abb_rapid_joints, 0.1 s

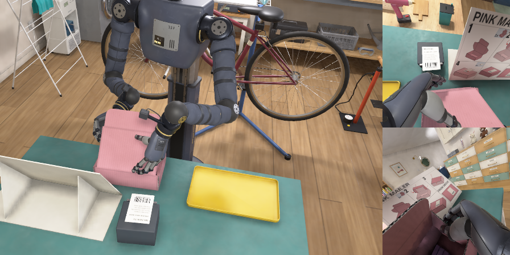R joints 12 9 -46 107 -42 -68 133, 560 -22 124, 76 50 -41, 55 -84 0, 0, tips 16 40 124, 21 55 125, 4 53 126, -13 50 121, -28 51 109. L joints 44 25 -23 85 53 -93 74, 612 151 168, -17 -74 -65, -71 -37 61, 96, tips 15 11 123, 21 -105 125, 4 -105 126, -12 -106 122, -27 -101 104. Torso joints 785. Base. Camera 1345 619 969, -74 -28 -62, -41 91 7
T_ROB_R: MoveAbsJ [12.5,9.0,-46.3,107.5,-42.5,-67.5,133.3], vmax, fine, tool0;
T_ROB_R: g_MoveTo 0.0;
T_ROB_R: Set_thumb [15.5,40.4,124.1];
T_ROB_R: Set_index [20.7,54.6,125.3];
T_ROB_R: Set_middle [3.9,53.3,125.6];
T_ROB_R: Set_ring [-12.5,50.3,120.5];
T_ROB_R: Set_little [-27.9,50.8,109.2];
T_ROB_L: MoveAbsJ [44.1,25.0,-23.4,85.2,52.8,-92.7,74.4], vmax, fine, tool0;
T_ROB_L: g_MoveTo 96.0;
T_ROB_L: Set_thumb [15.0,11.1,123.4];
T_ROB_L: Set_index [21.4,-104.8,124.5];
T_ROB_L: Set_middle [3.7,-105.0,125.5];
T_ROB_L: Set_ring [-12.5,-105.9,121.8];
T_ROB_L: Set_little [-27.1,-100.5,104.3];
Set_torso [785.5];
Set_base [0.0,0.0,0.0];

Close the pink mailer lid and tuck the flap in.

T_ROB_R: MoveAbsJ [12.7,9.0,-46.3,107.0,-42.0,-67.5,133.0], vmax, fine, tool0;
T_ROB_R: Set_thumb [15.4,55.6,118.0];
T_ROB_R: Set_index [20.1,45.6,121.9];
T_ROB_R: Set_middle [4.7,47.2,122.9];
T_ROB_R: Set_ring [-12.2,49.1,119.7];
T_ROB_R: Set_little [-27.8,50.8,109.2];
T_ROB_L: MoveAbsJ [50.4,19.7,-26.3,71.3,55.9,-93.7,66.2], vmax, fine, tool0;
T_ROB_L: Set_thumb [14.9,11.8,122.9];
T_ROB_L: Set_index [21.4,-104.9,124.5];
T_ROB_L: Set_middle [3.9,-104.6,125.3];
T_ROB_L: Set_ring [-12.4,-105.1,121.6];
T_ROB_L: Set_little [-27.7,-103.5,102.7];
Set_base [0.1,0.0,0.0];
